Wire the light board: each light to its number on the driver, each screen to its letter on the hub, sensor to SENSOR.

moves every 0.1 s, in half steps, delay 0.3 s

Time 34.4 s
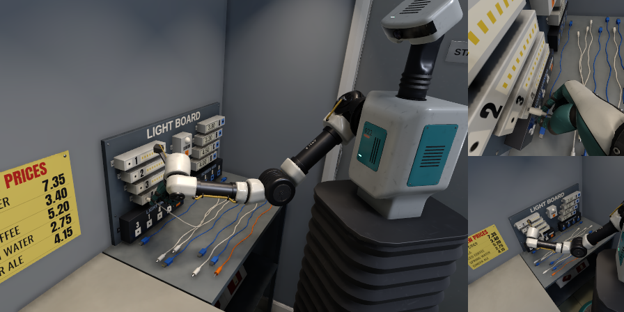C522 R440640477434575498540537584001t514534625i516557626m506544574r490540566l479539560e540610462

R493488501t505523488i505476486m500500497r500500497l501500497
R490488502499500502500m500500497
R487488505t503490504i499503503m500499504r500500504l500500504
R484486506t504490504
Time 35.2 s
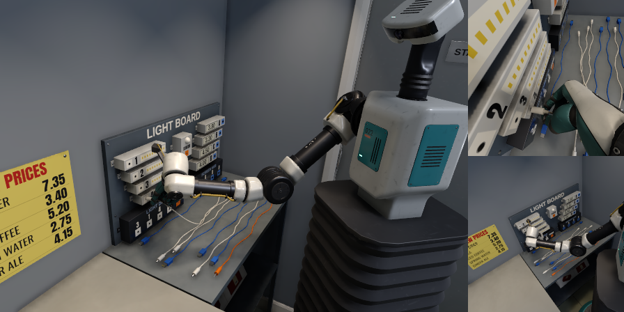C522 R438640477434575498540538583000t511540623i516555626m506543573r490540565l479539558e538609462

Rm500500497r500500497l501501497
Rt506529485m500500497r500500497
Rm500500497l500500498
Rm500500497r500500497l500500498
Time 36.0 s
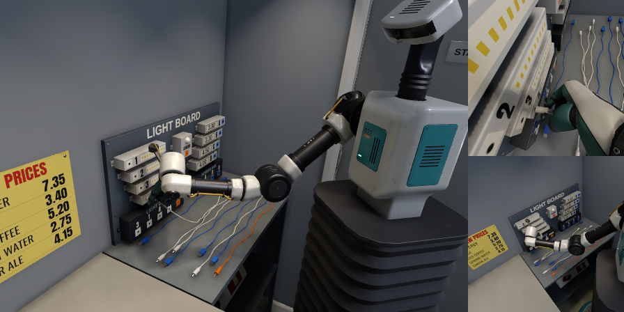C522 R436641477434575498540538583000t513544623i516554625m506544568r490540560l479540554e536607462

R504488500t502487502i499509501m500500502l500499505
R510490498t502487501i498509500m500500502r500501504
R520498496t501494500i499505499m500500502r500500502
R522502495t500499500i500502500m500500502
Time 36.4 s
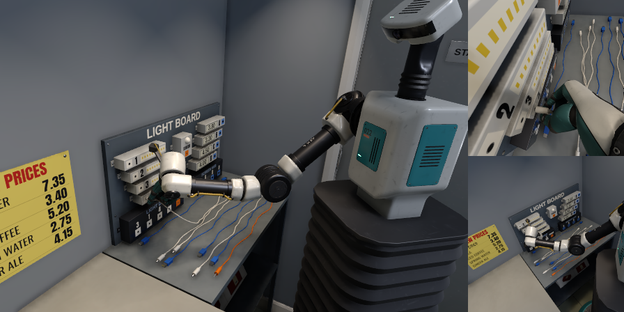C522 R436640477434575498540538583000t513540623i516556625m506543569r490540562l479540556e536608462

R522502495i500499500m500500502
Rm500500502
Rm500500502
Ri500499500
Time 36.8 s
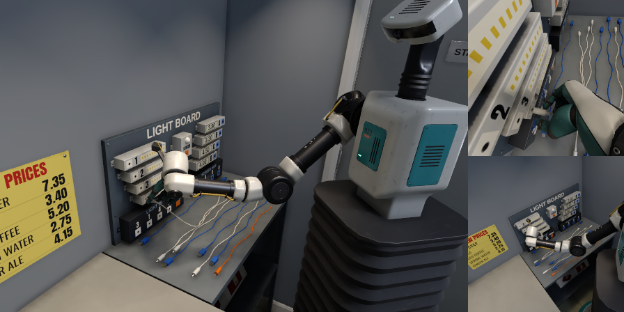C522 R439639477434575498540538583010t515529624i515565625m506543571r490540566l479539559e538609462

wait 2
R504496500t500505500i500496500
R504496502
Rt500505500i500495500
Rt500505500i501495500
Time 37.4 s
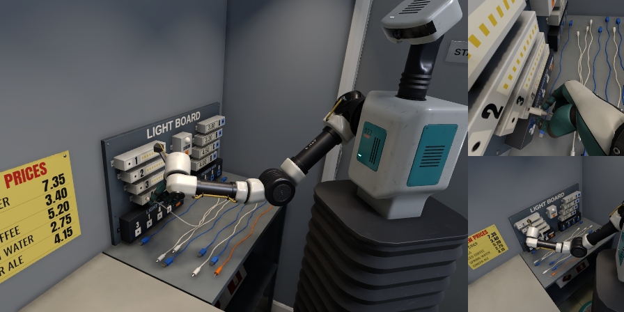C522 R440640477434575498540538583008t515530624i515563625m507543574r490540566l479539559e540610462

Rt500503500i500495500
Rt500502499i500499499
R498496499t502513495i502487495m500500499r500500498l500500499
R496494500t504526489i505476489m500500497r500500497l501500497
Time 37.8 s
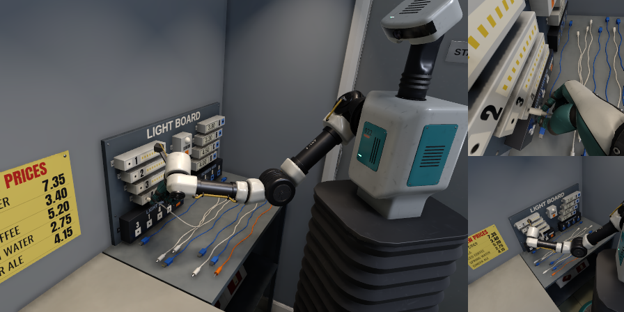C522 R440640477434575498540538583001t515535625i516559626m507543574r490540566l479539559e540611462

R496494500t505532484i507469483
R494492499502500501500i506470484m500500497r500500497l501501497
R488490501t505523488i505476486m500500497r500500497l501500497
R488490503m500500497r500500497
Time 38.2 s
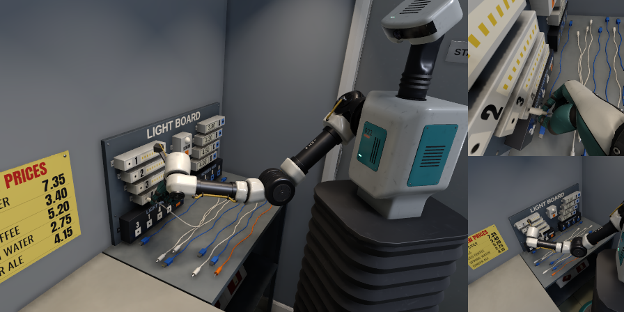C522 R440640477434575498540538583000t514538623i516556625m507543573r490540565l479539558e539610462

R488490503t504492504i499505502m500500505r500500504l500499504
R485488504t506504499i501493497m500500503r499501503l499500503
R485488504t506495503i499503501m500500505r499501504l499500504
R488490503t507509497i502489495m500500501r500501500l500501500
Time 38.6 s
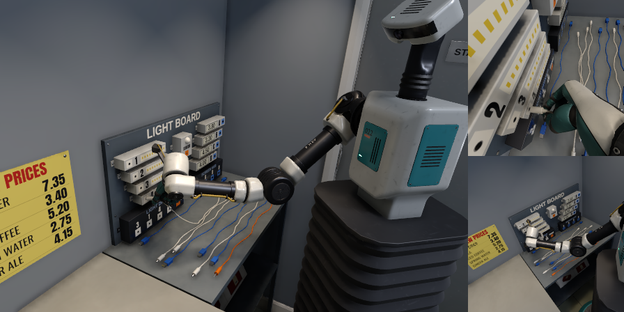C522 R439640477435576498541537584000t510548620i517550623m507544569r491540561l480539555e538609462

R489490504t508521491i504478489m500500498r500500497l501501498
Rt508527486i506472484r500500497
Rm500500497r500500497l501500498
Rt508525487m500500497r500500497l500500498
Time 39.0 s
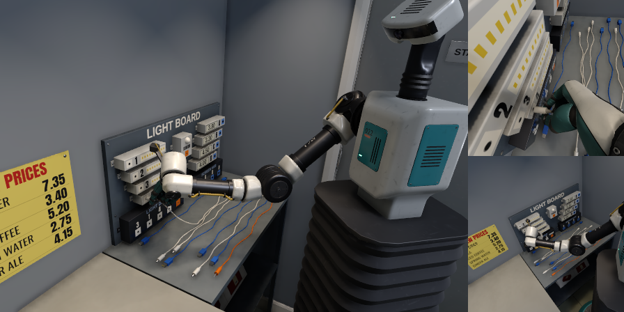C522 R437640477435576498540537584000t511543622i516554624m507543572r490541565l478539559e536608462

Rm500500497l500500498
R494488504m500500497r500500497l500500498
Rm500500497r500501497l500501498
Rm500500497l500501498
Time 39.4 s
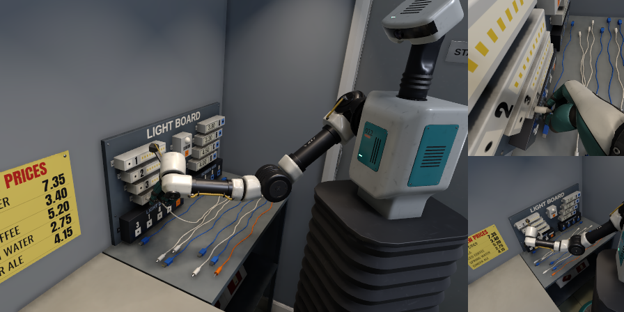C522 R437640477435576498541537584000t510546621i517552624m507544568r490541561l479540556e536607462

R497488503t508523488i505475486
R500488500t507512494i503485493m500500502r500499502l501499501
R504488500t506495501i500501500m500501504r500497504l500500503
R504488500t505485503i498510502m500499505r500499506l500499504
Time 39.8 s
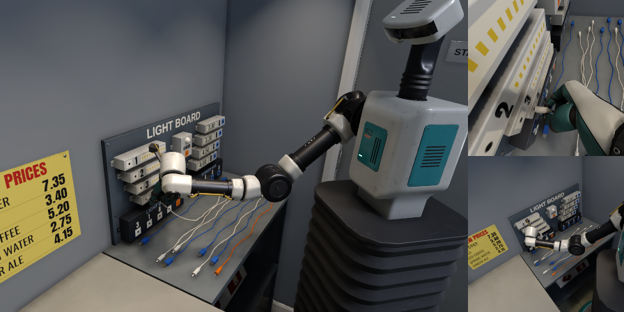C522 R437640477435576498541537584000t510546621i517552623m507544565r490541558l478541553e536607462

R504488500t504484503i497511501m499500507r500500505
R510492498t503486502i498510501r500501505
R515498496t501494501m500500503r500500502l500500502
R518500495t499500500i500501500m500500502r500500502
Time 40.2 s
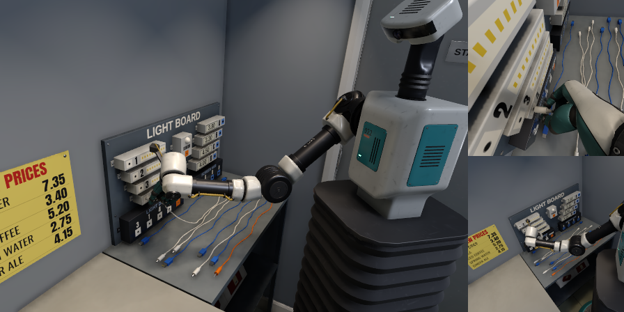C522 R437640477434575498540537584000t513540622i517556624m507545568r490539562l478540555e537608462

R517498497t499502500i500499500m500499501
R512498497l500500501
Rt500501500i500499500l501499502
hold
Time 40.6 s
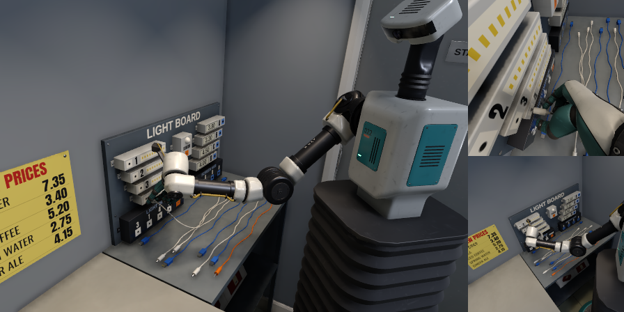C522 R439640477434575498540537584012t516528624i515565625m506544574r490540566l478540558e538610462

hold
R504496502t500505500i500496500
R505496504
Ri500495500
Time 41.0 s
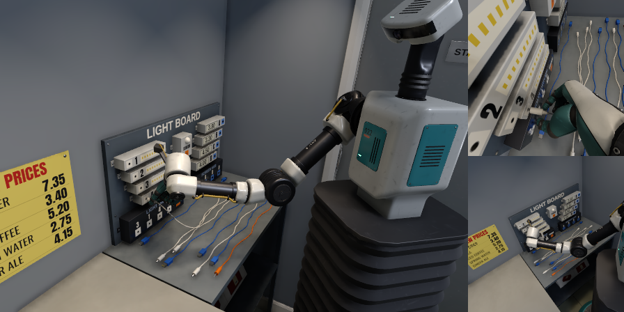C522 R440640477434575498540537584009t515530624i515564625m506543574r490540567l479539560e540611462

Rt500504500i501495500
Rt500502500i501495500
Rt501505498i501495498r500500499
R500496500t502516494i503485494m500500498r500500497l500500498
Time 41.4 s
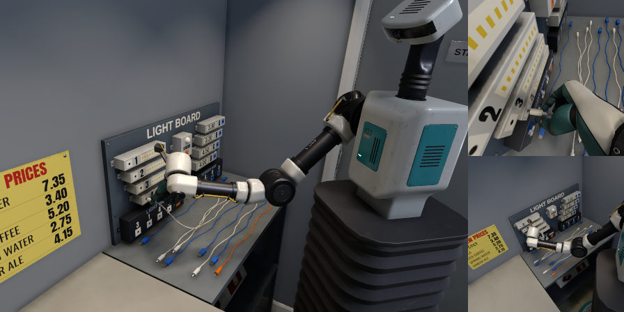C522 R441640477434575498540537584003t515534624i516559626m506543574r490540567l479539560e540611462

R496494500t503526489i504476488m500500497
R493492497t503529487i505472486m500500497r500500497l501500497
R492488494t504530485i505469483m500500497r500500497l501501497
R486488496t504528486m500500497r500500497
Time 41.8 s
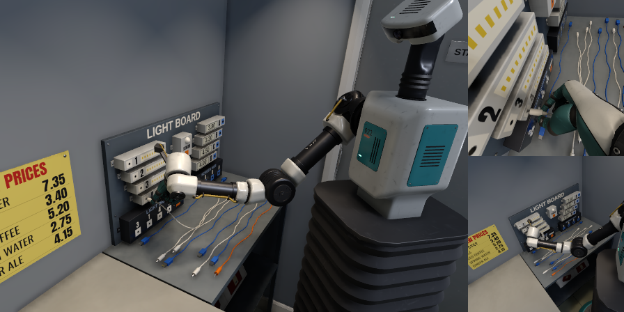C522 R441640478434575498540537584000t515536624i517557625m506544573r490540565l479539559e540611462

R485490500t506526487m500500497r500500497l500500498
R479492502m500500497r500500497l500500498
R477490503
R474490504t505526487m500500497r500501497l500501498
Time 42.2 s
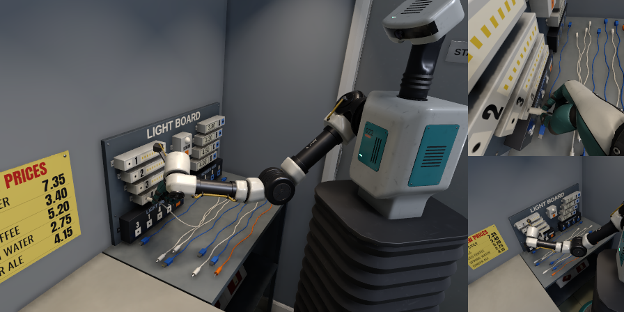C522 R440640477435576498541537583000t513542622i516556625m506544569r491540561l479540556e539610462

R474490504
R478490505500498504500t505527487i506470484m500500497l500501498
Rm500500497r499501499
hold
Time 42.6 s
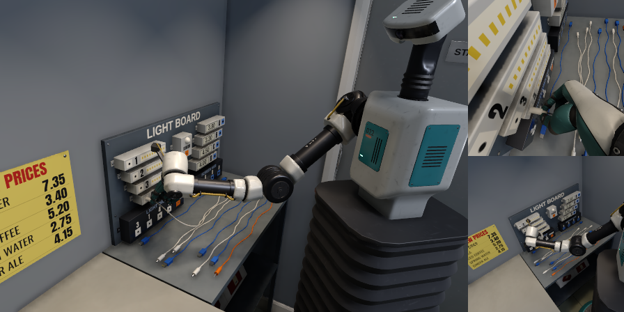C522 R439640477435576498541537583000t513541622i516556625m506544566r491540558l479540553e537608462

hold
R488490501t505524489i505472486m500501500r500501500l500501500
R497490497t504509496i503486494m500500504r500500502l500500502
R499490497t502492501i500503499m500499509r500499506l500499503
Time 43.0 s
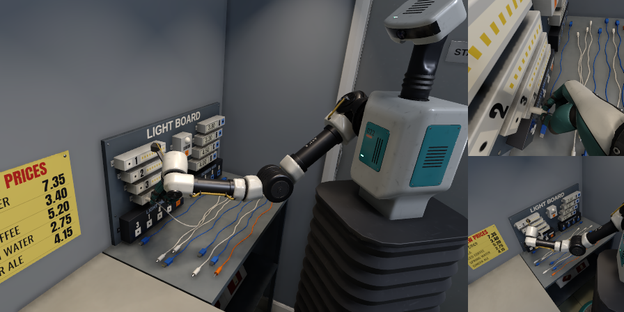C522 R439640477435576498541537583000t513542622i516557625m506544563r490541557l479541552e537608462

Rt501486502i499509501m500500507l501498506
R502488496t500485502i498510501m500500504
R510486493i498509500m500500502r500500502l500499504
R525480487t500497500i499503500m500500502r500500502
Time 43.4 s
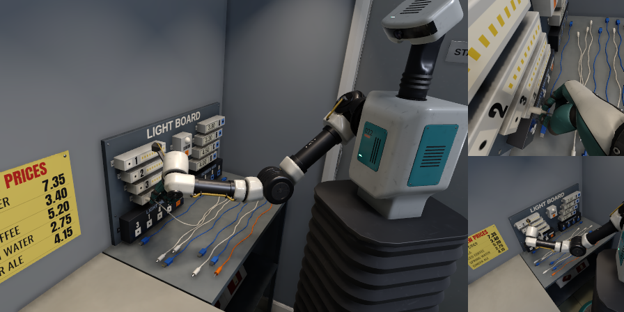C522 R439639477434575498540538583000t515538623i516559624m506543569r490540561l478540554e538609462

R535472485i500499500m500500502r500500502l500500502
R542464479i500498500m500500502r500500502
R544462480t500501500
R531474485
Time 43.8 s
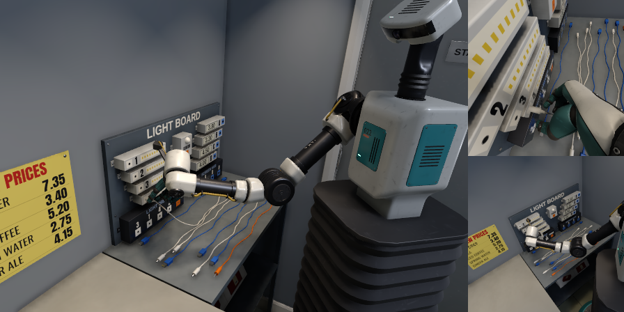C522 R441637476434575498540538584015t515526624i515568625m507544572r490540564l478539559e539610461

hold
hold
hold
hold
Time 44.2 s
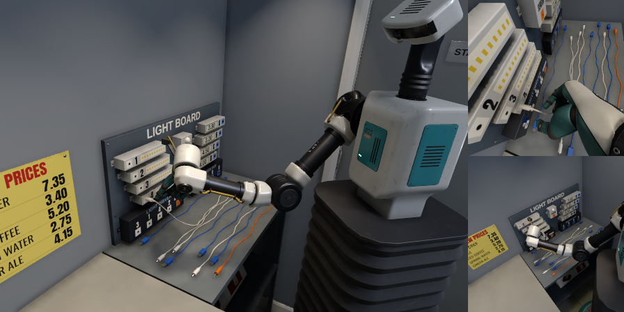C522 R448631472434575498540538584013t515527624i515566625m507543574r490540566l479539560e544613458

R522496499501492492500
R543498502506480483500t500505499i501495499l500500499
R567502506510468472500t499500500i500499500l501500500
R582506513513462466500t500506499i501494499m500500499r500500499l500500499
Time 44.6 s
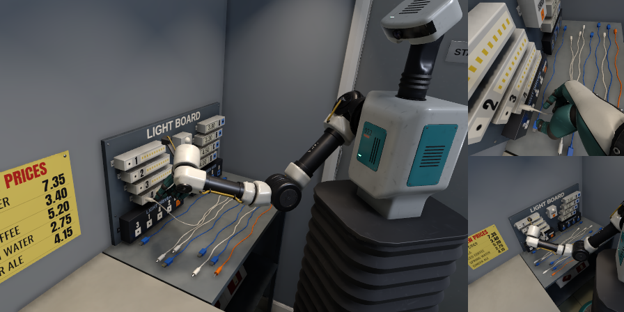C522 R447632473434575498540537584013t515527624i515566625m507543574r490540566l479539560e544613458

R591516526515460463500t500499501i500501501m500500501r500500501l501500500
R593526542519460463500
R587534559525460465500r500500501
R580536571526460468500
